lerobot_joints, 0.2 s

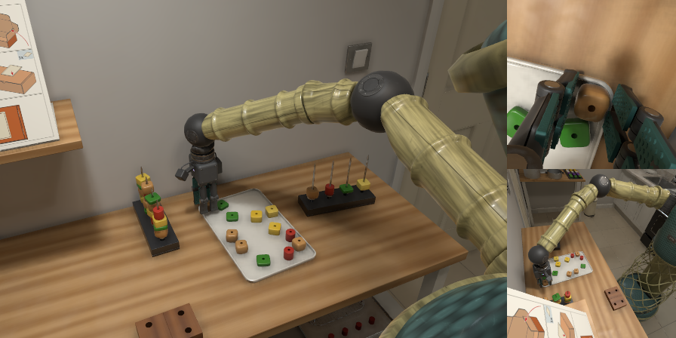R joints 102 16 48 60 -58 -64 -54, 963 -133 35, 0 0 -100, 100 -7 0, 38. Torso joints 680. Base. Camera 30 260 814, 72 -42 -55, -50 -86 1
{"j1.pos": 101.8, "j2.pos": 16.0, "j3.pos": 47.6, "j4.pos": 59.7, "j5.pos": -57.5, "j6.pos": -64.0, "j7.pos": -54.3, "grip.pos": 34, "t1.pos": 680.2, "forward.pos": 0.0, "left.pos": 0.0, "turn_left.pos": 0.0}

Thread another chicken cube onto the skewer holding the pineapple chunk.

{"j1.pos": 101.8, "j2.pos": 16.0, "j3.pos": 47.6, "j4.pos": 59.6, "j5.pos": -57.5, "j6.pos": -64.1, "j7.pos": -54.4, "grip.pos": 26, "t1.pos": 680.2, "forward.pos": -0.1, "left.pos": 0.0, "turn_left.pos": 0.0}
